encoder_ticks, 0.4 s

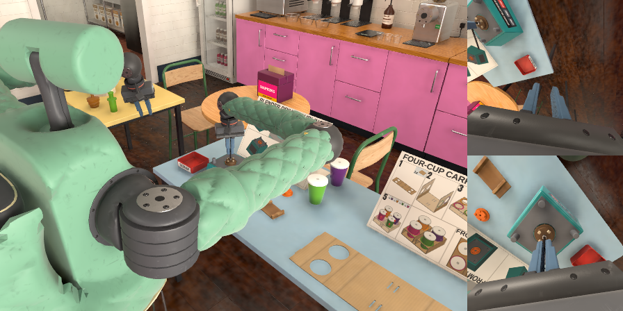R joints 85 6 -95 81 -95 84 -154, 781 216 181, 1 0 -100, -76 65 -1, 4. L joints 126 85 -118 135 -100 88 -83, 569 455 360, 28 12 -95, -72 68 -13, 24. Torso joints 711. Base. Camera -211 -656 946, 65 56 -51, 65 -76 -1
3018,2114,968,2969,971,2998,298,4,3481,3012,700,3581,913,3044,1106,24,711,0,0,2048

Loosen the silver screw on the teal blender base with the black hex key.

3014,2116,980,2967,969,3013,760,0,3481,3012,700,3580,912,3043,1106,24,711,0,0,2048
